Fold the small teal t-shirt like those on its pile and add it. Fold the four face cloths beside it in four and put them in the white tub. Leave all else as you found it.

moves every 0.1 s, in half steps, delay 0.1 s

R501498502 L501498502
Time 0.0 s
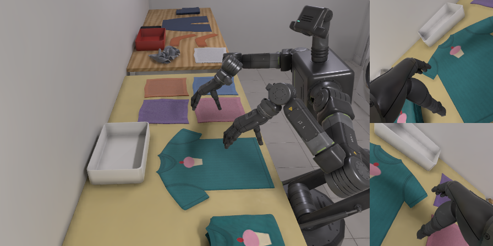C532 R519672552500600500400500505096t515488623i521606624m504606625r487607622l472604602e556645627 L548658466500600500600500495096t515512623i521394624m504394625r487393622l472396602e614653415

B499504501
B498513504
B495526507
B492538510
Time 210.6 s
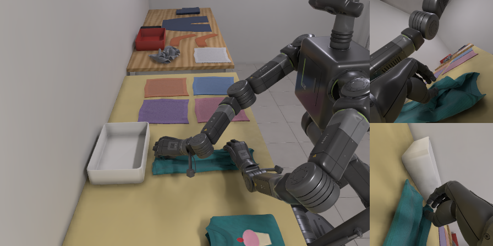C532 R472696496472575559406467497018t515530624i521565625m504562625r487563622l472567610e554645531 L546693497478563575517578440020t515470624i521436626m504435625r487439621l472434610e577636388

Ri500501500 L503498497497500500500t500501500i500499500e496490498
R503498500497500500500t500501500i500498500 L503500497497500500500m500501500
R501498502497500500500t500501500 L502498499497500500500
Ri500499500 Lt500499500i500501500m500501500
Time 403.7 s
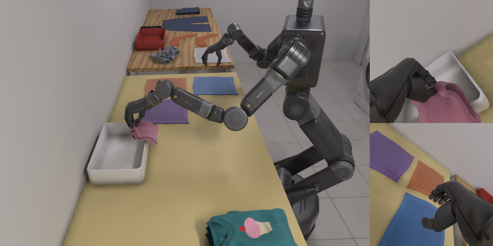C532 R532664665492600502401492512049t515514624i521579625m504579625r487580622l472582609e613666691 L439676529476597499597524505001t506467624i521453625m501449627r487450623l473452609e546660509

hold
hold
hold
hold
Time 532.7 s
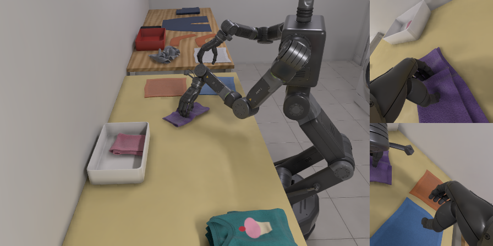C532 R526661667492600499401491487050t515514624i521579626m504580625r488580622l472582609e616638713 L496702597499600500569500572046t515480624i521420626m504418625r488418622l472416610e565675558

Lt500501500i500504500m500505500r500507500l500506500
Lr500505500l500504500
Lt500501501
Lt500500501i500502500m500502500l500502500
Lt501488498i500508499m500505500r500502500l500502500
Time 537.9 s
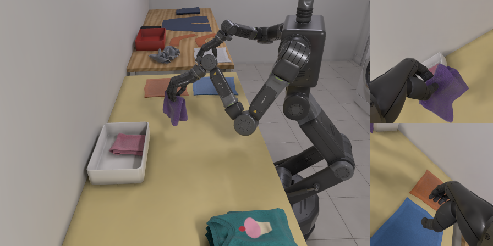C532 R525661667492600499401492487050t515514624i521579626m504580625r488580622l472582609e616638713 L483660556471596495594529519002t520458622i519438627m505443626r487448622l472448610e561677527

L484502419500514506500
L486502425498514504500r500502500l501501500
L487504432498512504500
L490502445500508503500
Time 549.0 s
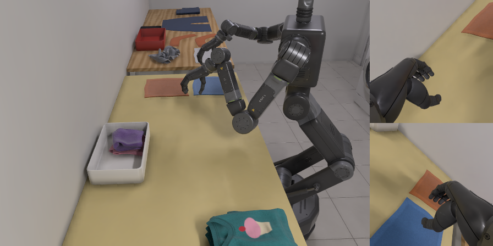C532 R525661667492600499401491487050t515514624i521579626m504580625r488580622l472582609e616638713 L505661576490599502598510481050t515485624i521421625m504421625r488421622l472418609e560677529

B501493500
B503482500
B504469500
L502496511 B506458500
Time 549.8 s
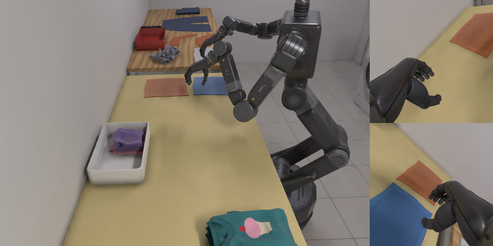C532 R530661694492600499401492487050t515514624i521579626m504580625r488580622l472582609e620638737 L510661602490599502598510480050t515485624i521421625m504421625r488421622l472418609e564677553

B508446500
B507453500
B506463499
B504474499
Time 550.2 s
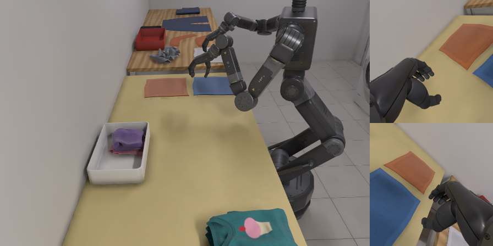C532 R534662716492600498401491487050t515514624i521579626m504580625r488580622l472582609e624638759 L514661625490599502597510480050t515485624i521421625m504421625r488421622l472418609e568677575

B502487500
hold
hold
hold
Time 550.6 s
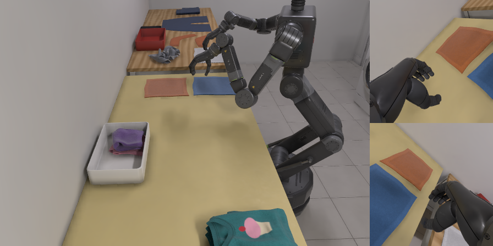C532 R535661720492600499401491487050t515514624i521579626m504580625r488580622l472582609e625638766 L514661629490599502598510480050t515485624i521421625m504421625r488421622l472418609e570677582

hold
hold
hold
hold
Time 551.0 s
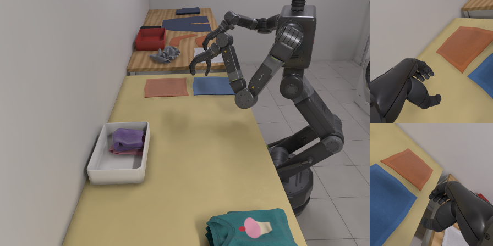C532 R535661720492600499401491487050t515514624i521579626m504580625r488580622l472582609e626638766 L514661629490599502597510480050t515485624i521421625m504421625r488421622l472418609e569677582

hold
L503500500
R501504489 L514504517
R500510482500498500500 L528510536500502500500
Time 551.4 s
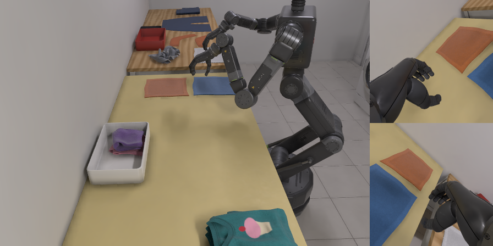C532 R535661720492600499401491487050t515514624i521579626m504580625r488580622l472582609e626638767 L514661630490599502598510480050t515485624i521421625m504421625r488421622l472418609e569677583

R502520475502496499500 L543518553499502498500e502502509
R502526472 L549528563499502498500e505502509
R501536467502496499500 L552536566499502498500e504502507
R501542467500496500500 L550542565500504497500e508506509
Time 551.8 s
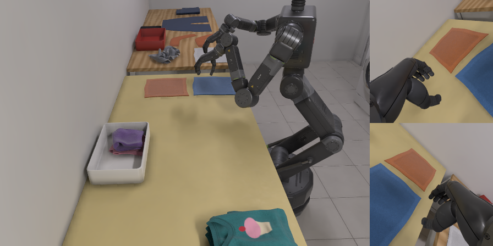C532 R535665716492600499401492486050t515514624i521579626m504580625r488580622l472582609e624640765 L521665639490600502597510479050t515485624i521421625m504421625r488421622l472418609e571677585

R502548472502496499500 L545548559e515508508
R504550473503496500500 L540552553499502498500
R503554476502496499500 L535556547499502498500
R504558480500496500500 L528560542499504498500
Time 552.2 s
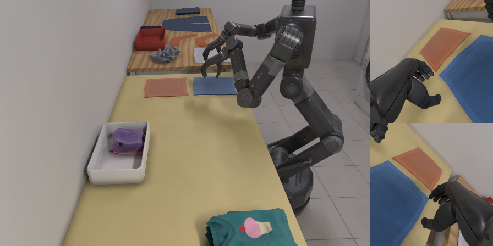C532 R536676710493600500402493482050t515514624i521579626m504580625r488580622l472582609e623645762 L531676653492600501597508477050t515485624i521421625m504421625r488421622l472418609e574679587

R504562483500496500500 L520562533500504497500
R504566486502496499500 L515566527500504497500
R504564489502496499500 L510564521
R503562492 L505562515500502497500
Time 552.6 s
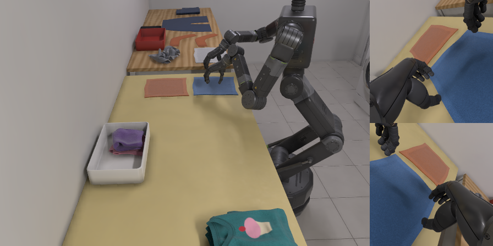C532 R536689707494600500402494480050t515514624i521579626m504580625r488580622l472582609e625651760 L535689660493600500597506475050t515485624i521421625m504421625r488421622l472418609e580682588

R505552493499498498500 L504552507
R503540495 L503540503
R502522496 L501522502500502500500
R502506499502500499500
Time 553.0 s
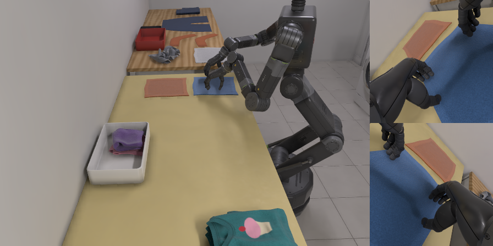C532 R537698706495600500403495478050t515514624i521579626m504580625r488580622l472582609e627654757 L536699662495600500596505474050t515485624i521421625m504421625r488421622l472418609e584684586

R500498500
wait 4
R499498498
hold
hold
R500498500
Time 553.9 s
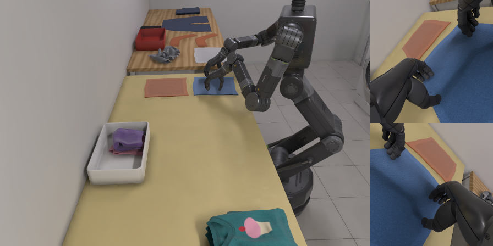C532 R537700706495600500403495478050t515514624i521579626m504580625r488580622l472582609e627655757 L536699662495600500596505473050t515485624i521421625m504421625r488421622l472418609e585684586

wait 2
R499502498 L500504497
R499510498 L500512497
R500516497 L500518497
R500518497 L499518498
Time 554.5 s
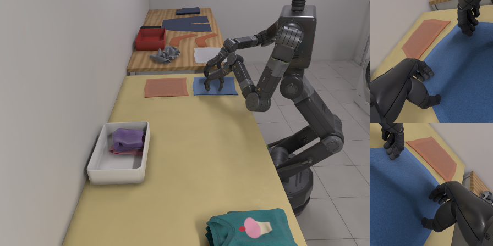C532 R537701707495600500402495478050t515514624i521579626m504580625r488580622l472582609e627655757 L536701662495600500596505473050t515485624i521421625m504421625r488421622l472418609e585684585

R499514498 L499514498
R499510498 L499512498
R500510500
L499510498
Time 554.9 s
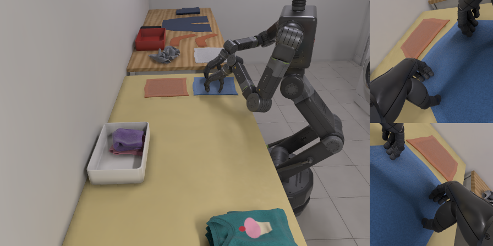C532 R537703706495600500403495478051t515514624i521579626m504580625r488580622l472582609e627656756 L536703662494600500596505473050t515486624i521421625m504421625r488421622l472418609e586684585

R500508500t501501501 L499508498
Lt501500501
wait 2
Rt500505500i500495500m500495500r500495500l500495500 Lt501495500i500505500m500504500r500505500l500505500
R500508500
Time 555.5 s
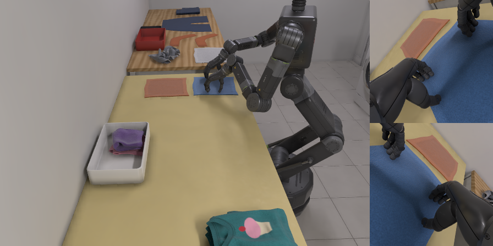C532 R537703706495600500402496478050t515514625i521579626m504580625r488580622l472582609e627656756 L536703662495600500596505473049t515485625i521421625m504421625r488421622l472419609e586684585

Ri500495500m500495500r500495500l500495500 L499508498i500505500m500504500r500505500l500505500
R499506498i500494500m500495500r500495500l500495500 Li500505500m500504500r500505500l500505500
Rt501505500i500494500m500495500r500495500l500495500 Lt501495500i500505500m500504500r500505500l500505500
R497508500i500494500m500495500r500495500l500495500 Li500505500m500504500r500505500l500505500
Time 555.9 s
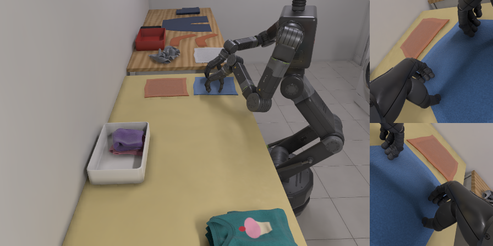C532 R537703706496600500402496478042t514516625i521573626m504573625r488573622l472575609e627656756 L536703662495600500596505473042t514484624i521427625m504426625r488427622l472425609e586684585

Rt501505500i500494500m500495500r500495500l500495500 Li500505500m500504500r500505500l500505500
Rt501506500i500494500m500495500r500495500l500495500 Lt501495500i500505500m500504500r500505500l500505500
Ri500494500m500495500r500495500l500495500 Lt501494500i500505500m500504500r500506500l500505500
Rt501506500i500494500m500495500r500495500l500495500 Li500506500m500504500r500506500l500505500
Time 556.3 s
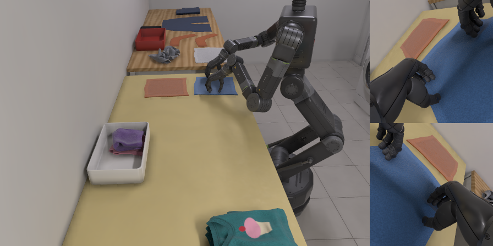C532 R537703706495600500402496478033t514518625i521566626m504567625r488567622l472569609e627656756 L536703662495600500596505473035t514482624i521433626m504431625r488433622l472432609e586684585

R499506498t500507500i500493500m500495500r500495500l500495500 Lt501494500i500506500m500504501r500506500l501505500
Rt500507500i500493500m500495500r500495500l500495500 Lt500494500i500506500m500504501r500506500l501505500
Rt500507500i500493500m500495500r500495500l501495500 Lt500493500i500506500m500505500r500506500l500505500
R497508500t501508499i500492499m500495500r500495500l501495500 Lt500493500i500506500m500506500r500506500l500505500
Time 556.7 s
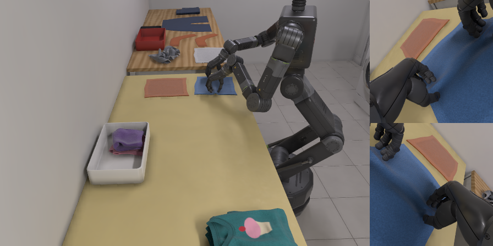C532 R537702706495600500402495478023t514522625i521560626m504562625r488561622l472563609e627656756 L536703662495600500596505473027t515479625i521439626m504435626r488440622l473437609e586684585

Rt501508500i500492499m500495500r500495500l500495500 Lt501493500i500506500m500506500r500506500l500505500
Rt501508500i500492499m500495500r500495500l500495500 Lt501493500i500507500m500505500r500506500l500505500
Ri500493499m500495500r500495500l500495500 Lt501493499i500507499m500506499r500506500l500505500
R500508500t500502499i500494498m500495500r500495500l500495500 Lt500493499i500508498m500506499r500506499l500505500
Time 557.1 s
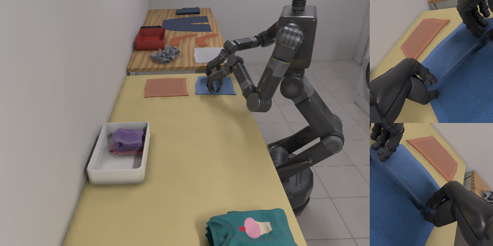C532 R537702706495600500403495478011t515528625i521553626m504555626r488555622l472557609e627656756 L536703662495600500596505473012t515472625i521446626m504442626r488448622l472444609e586684585

Rm500494500r500494500l500495500 Lt500493500m500505500l500505500
Rm500494500r500494500l500495500 Lm500505500l500505500
Rt501505499i499499499m500498499 Lt501499500m500505500r500501500
Rt502519495i499492497m500497497 L497510497m500505500
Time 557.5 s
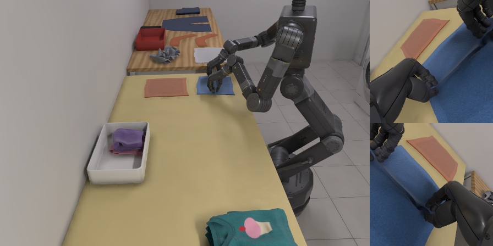C532 R537703706495600500403495478008t514527625i522550625m504550626r488548622l472550609e627656756 L536703662495600501596505473004t514468625i522450625m504448626r488453621l472450609e586684585

R501508502t504533488i498485493m500494495 Lt501489498m500501499
R501508502500500500500t506541482i498479490m501491494 L499508496t503475492i498511496m500504497
Lt505462484i498518492m501507495
R498508501i498478490m501490495 Lt505461480i497522489m501510494
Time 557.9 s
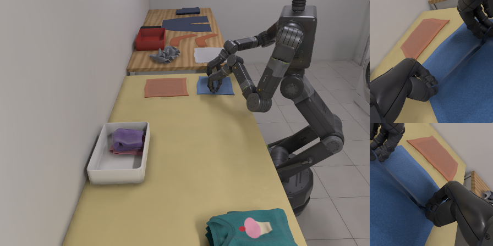C532 R537703706494600500403495478002t513533624i521550625m505551625r487547622l472549609e628656756 L536703662495600501596505473000t514465625i521449626m504450625r488453621l472451609e586684585

Rt507537482m500488494 Lt506461480
Ri498477489 Li498522489
Rt507539481m500487494
L499508498m499511494
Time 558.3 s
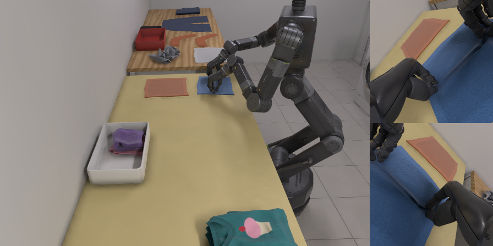C532 R537703706494600500403494478002t513533624i521549625m506550625r487547622l472549609e628656756 L536703662494600501596506473000t515464624i522449626m505450625r488453621l472451609e586684585

Ri497478489
hold
Lt505461480i497523489m503509496
R501508502m499487494 L499506498
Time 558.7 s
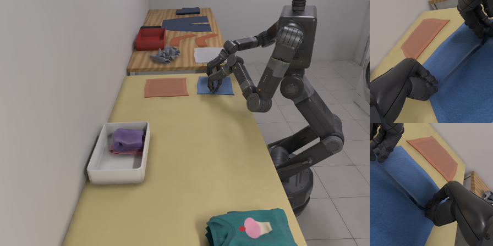C532 R537703706494600500403494478002t513533624i521549625m506550626r487547622l472549609e628656756 L536703662494600501596506473000t515463625i522449626m502452624r488453621l472451609e586684585

R501500502 L499498498i497523488
R501488502 L499488498m501510495
R501474502501500502500t507541481 L499474498
R500460500m502487493 L498460501500500503500
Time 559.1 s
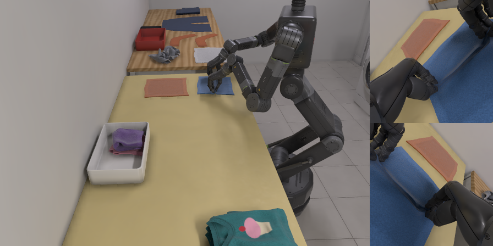C532 R537702706495600500403495478001t513532624i522548625m503549626r487547622l472549609e628656756 L536702662495600500596505473000t515463625i522449626m505451625r488453621l472451609e586684585

R502454499 L500454500
R500452497501500502500t507541480 L500454500500500503500
R500454497500500503500 L498454501
R500456497 L498456501500500503500
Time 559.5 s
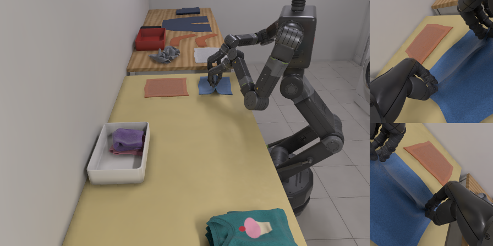C532 R537694706493600501403494478001t513533625i522549625m506550627r487547622l472549609e627653758 L536694662493600500596507473000t516463625i522449626m506451625r488453621l472451609e583683588

R500466497 L497464500
R500476497501498502500 L499476498
R500486497 L500488500
L502494499
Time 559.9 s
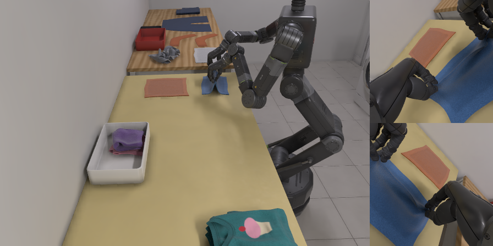C532 R537687706492600500403492478001t513533625i522549625m506550627r487547622l472549609e626651759 L535687663492600500596508473000t516463625i522449626m506451625r488453621l472451609e581682591

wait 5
R500500497
hold
hold
hold
R500482497500502503500 L499482498500500503500
R500462497500504503500 L497462497501502504500
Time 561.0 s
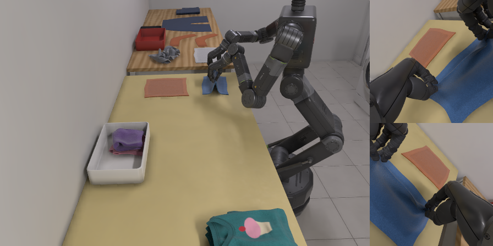C532 R537687706492600501403492478001t513533625i522549625m506550627r487547622l472549609e626651759 L535686663492600500596508473000t516463625i522449626m506451625r488453621l472451609e581682592

R496442495500506506500 L493444498502504506500e471486512
R495438494501508507500 L489440496501506507500
R492438491501508507500 L482440494499508508500
R491446487501508507500 L478448493501508507500
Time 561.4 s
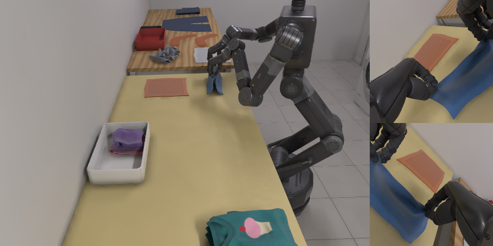C532 R536677706488599501402488481001t513533625i522549625m506550627r487547622l472549609e624650760 L534677663488599501595512471000t516463625i522449626m506451625r488453621l472451609e576680594

R487452485501514510500 L470454489502514509500
R486460480503520510500 L463462487502520509500e460480468
R481466474503524510500 L450466482503524510500e455476454
R477470470502524509500 L441470477503524510500e463476450
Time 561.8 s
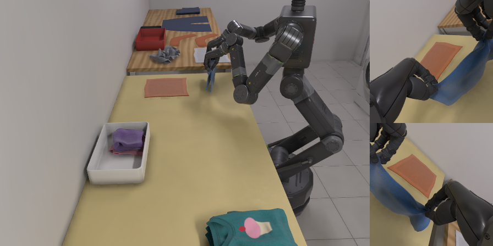C532 R534668703482598503402483491001t513533625i522549625m506551627r487547622l472549609e618650757 L528668661482598503591518462000t516463625i522449626m506451625r488453621l472451609e569676592

R473476468502524509500 L434476475503524510500
R470480468502526509500 L432480476502524509500
R471488467503526510500 L432486479502526509500
R471492467505526509500e448508452 L435492482505526509500
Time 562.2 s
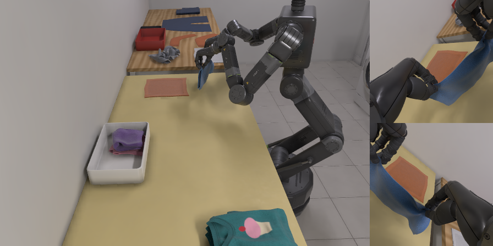C532 R529663698478597507403477505001t513533625i522549625m506551627r487547622l472549609e608653749 L517663658477597507583523450000t516463625i522448626m506451625r488453621l472451609e563672582

R473496468504526507500 L436496484505526509500
R471496469504526507500 L437498485505526506500
R470498468504526505500 L437498488505526506500
R470498468505526506500 L438498490505526506500
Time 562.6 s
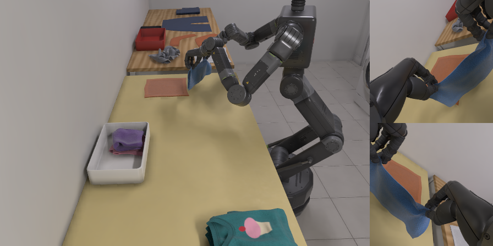C532 R522662691474595514407471524001t512533624i522549625m506551627r487547622l472549609e598654739 L501662654474595515570529434000t516462625i522448626m506451625r488453621l472451609e559668574

R469498466505526506500 L436498489505526506500
R470498468505526506500 L437496491505526506500
R471498469504524505500 L444498493504524505500
R474498472502520506500 L451498495502520506500
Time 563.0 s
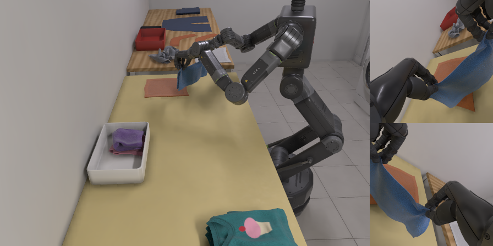C532 R516662686474594521413467537001t512533624i522548625m506551627r487547622l472549609e589654726 L490662652474594521558533425000t516462625i522448626m506451625r488453621l472451609e555662569

R480498480501516504500 L461498497501516504500
R487496488503512503500 L473498499503512503500i497525488
R493496495 L487498500
R499498498 L497496500501502502500
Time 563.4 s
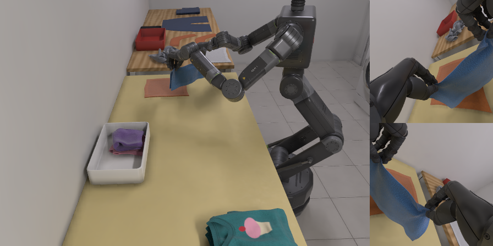C532 R511662681475593527420464549001t511533624i522548625m506551627r487547622l472549609e584653717 L480662651475593527545536418000t517462625i522448626m506451625r488453621l472451609e551658569

hold
R503498500498500501500
R503498500
hold
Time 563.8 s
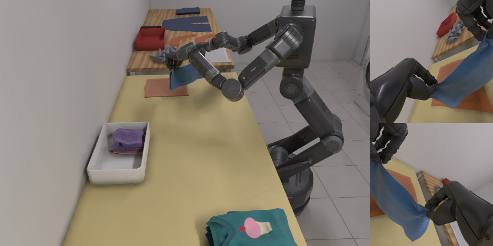C532 R510662680475593528421464549001t511533624i522548625m506551627r487547622l472549609e584653717 L479662651475593528544537418000t517462625i521448626m506451625r488453621l472451609e551658569

hold
L503498503
R504496505 L504498505
hold
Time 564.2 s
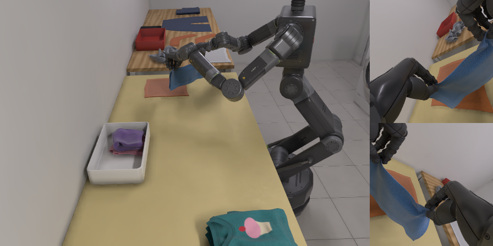C532 R510662680474593527421464550001t511533624i522548625m506551627r487547622l472549609e584653717 L479662651475593528544537418000t517462625i521448626m506451625r488453621l472451609e551658569

R504498505 L505496503
L504496502
hold
hold
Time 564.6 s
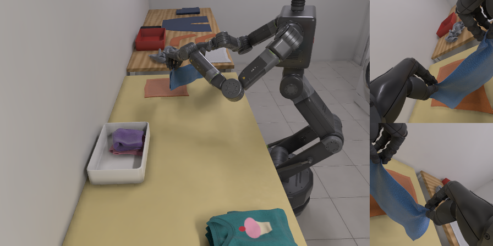C532 R510662681474593527421464550001t511533624i522548625m506551627r487547622l472549609e584653717 L479662652475593528544537418000t517462625i521448626m506451625r488453621l472451609e551658569

hold
hold
hold
hold
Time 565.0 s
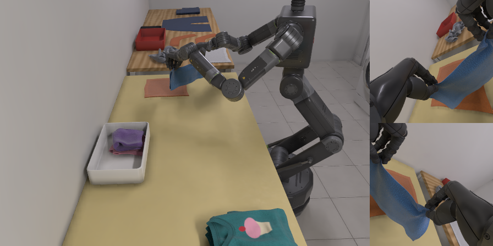C532 R510662681474593527421464550001t511533624i522548625m506551627r487547622l472549609e584653717 L479662652475593528544537418000t517462625i521448626m506451625r488453621l472451609e551658569

hold
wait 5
B500501500
B498507500
B496517500
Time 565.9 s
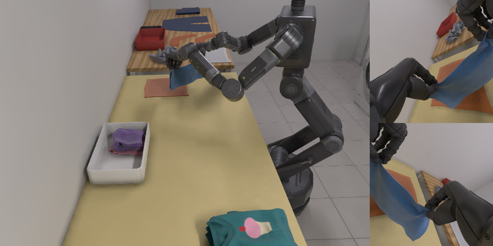C532 R510662681474593527421464550001t511533624i522548625m506551627r487547622l472549609e584653717 L479662652475593528544537418000t517462625i521448626m506451625r488453621l472451609e551658569

B493528499
B491537499
B489545500
B487552500
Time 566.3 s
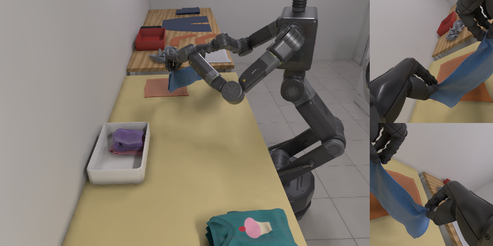C532 R510662673474593527421464550001t511533624i522548625m506551627r487547622l472549609e583653706 L479662644475593527544536418000t517462625i521448626m506451625r488453621l472451609e550658558

B486556499
B486560499
B485561499
B485560499
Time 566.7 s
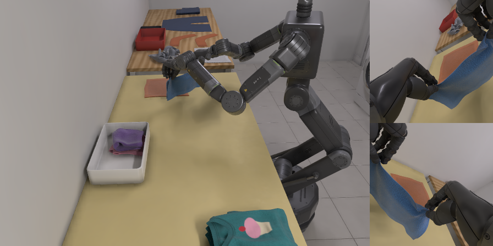C532 R508662646474593527421464550001t511533624i522548625m506551627r487547622l472549609e581653682 L476662617475593528544536418000t517462625i521448626m506451625r488453621l472451609e548658534

B486557499
B487553500
B488549500
B490542500
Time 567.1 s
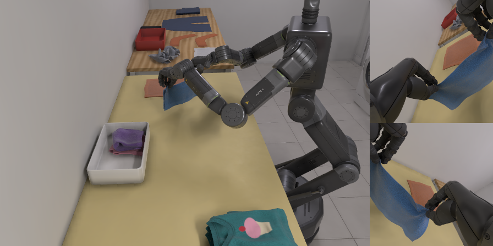C532 R505662620474593528421464550001t511533624i522548625m506551627r487547622l472549609e579653657 L474662592475593528544537418000t517462625i521448626m506451625r488453621l472451609e545658509

B492533499
B494524499
B497514500
hold
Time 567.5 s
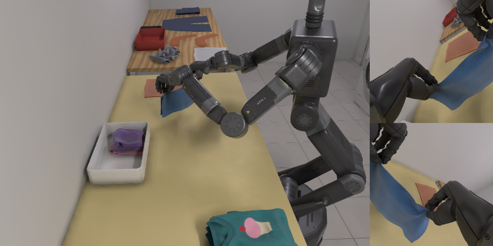C532 R504662606475593528421464550001t511533624i522548625m506551627r487547622l472549609e578653642 L473662577475593528544537418000t517462625i521448626m506451625r488453621l472451609e544658494

hold
hold
hold
hold
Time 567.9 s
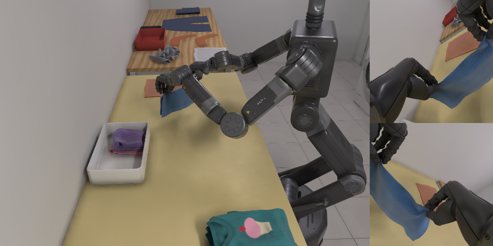C532 R504662605475593527421464550001t511533624i522548625m506551627r487547622l472549609e578654641 L473662576475593528544536418000t517462625i521448626m506451625r488453621l472451609e544658493

hold
hold
hold
hold
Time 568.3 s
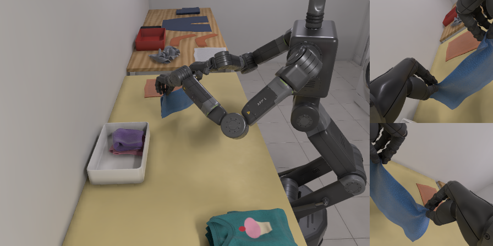C532 R504662604474593527421464550001t511533624i522548625m506551627r487547622l472549609e578653640 L472662575475593528544537418000t517462625i521448626m506451625r488453621l472451609e544658492

hold
hold
hold
hold
